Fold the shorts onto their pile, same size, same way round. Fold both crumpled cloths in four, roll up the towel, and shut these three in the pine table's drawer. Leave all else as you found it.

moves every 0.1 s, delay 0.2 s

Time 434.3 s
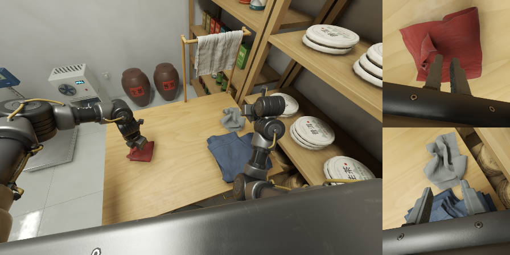C555 R565634368503582557600497498045e550639279 L425677340493600504587508451014e388575308 E491554

L500515500
L500511500
hold
L500502500
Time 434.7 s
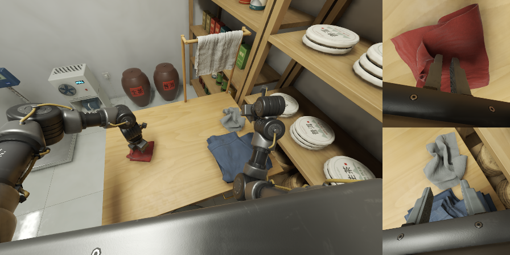C555 R565634368503582557600497498045e550639279 L425683340493600504584508447014e390578308 E491554

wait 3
L500501500
L500502500
hold
L500502500
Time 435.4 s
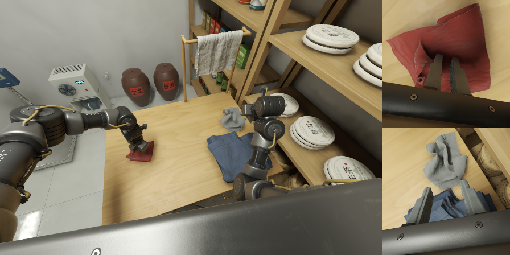C555 R565634368503582557600497498045e550639279 L425684340493600504584508447014e390579307 E491554

L500502500
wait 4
L499502500500500500507
L497502501
L496501502500500500514
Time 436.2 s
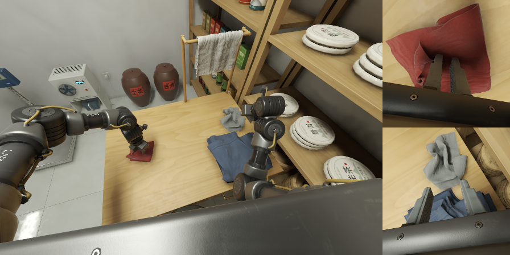C555 R565634368503582557600497498045e550639280 L425685340493600504584508447014e390580307 E491554

L496501502
L496502502500499500508
L495501503
L495502502500500500507
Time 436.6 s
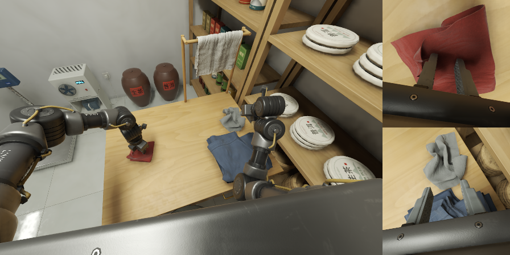C555 R565634368503582557600497498045e550639279 L424685340493600504584508447035e390580307 E491554

L495501503
L495501503500500501507
L495501503
L495502503500500501507
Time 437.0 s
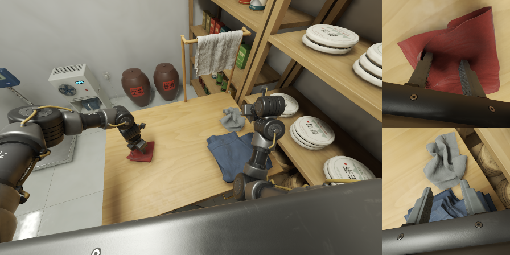C555 R565634368503582557600497498045e550639280 L422685341494600504585507447050e389579307 E491554

L495501503
L495501502501500500508
L495501503
L495502503500500500507
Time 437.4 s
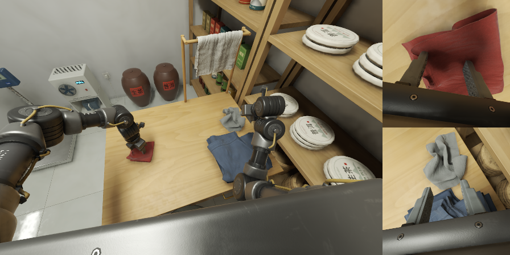C554 R565634368503582557600497498045e549639280 L420684342493600503585508447064e389579307 E491554

L495501503
L495501503500500501507
L495501503
L495502503501500501508
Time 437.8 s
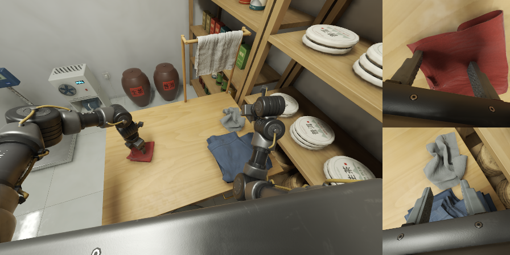C554 R565634368503582557600497498045e550639280 L419684343494600503585507447079e388579307 E491554

L494501503
hold
hold
L498502501
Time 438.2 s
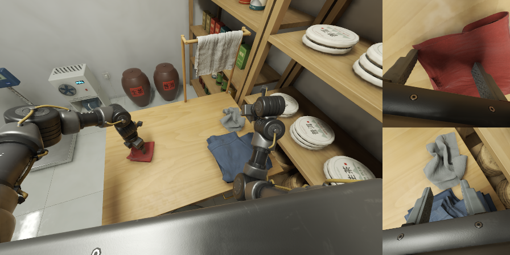C554 R565634368503582557600497498045e550639280 L418684344494600504584508447088e388579307 E491554

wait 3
L496502500
L493502500
L489502499
L485501498
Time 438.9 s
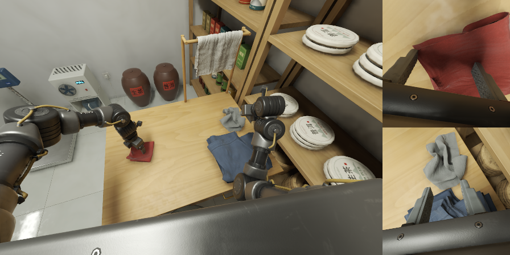C555 R565634368503582557600497498045e549639280 L417684344494600504584507447089e388579307 E491554

L480501498
L477502498
L475502498
L475501497
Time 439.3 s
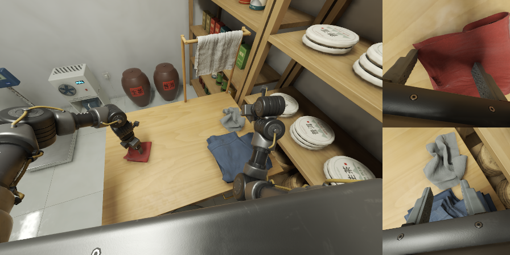C555 R565634368503582557600497498045e549639279 L412684344494600504585508447088e384578305 E491554

L475501497
L476502497
L478502498
L481501498
